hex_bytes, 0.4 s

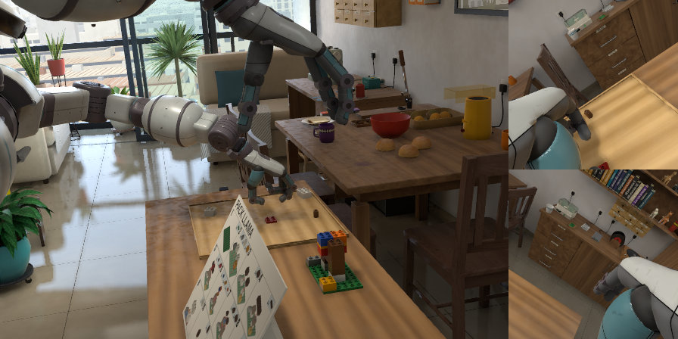R 41 183 828, 0 100 0, 98 0 21, 119, tips 21 -14 152, 30 130 154, 6 130 155. L 7 612 1595, 0 100 -1, -99 0 -17, 25, tips 24 -26 134, 25 -90 135, 8 -54 93. Base. Camera 684, -2 30 95, 100 7 0

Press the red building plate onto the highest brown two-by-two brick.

8008008008008008000008008008008008008008008008007358358B6800800800C9E800800800800800800800800800800800800
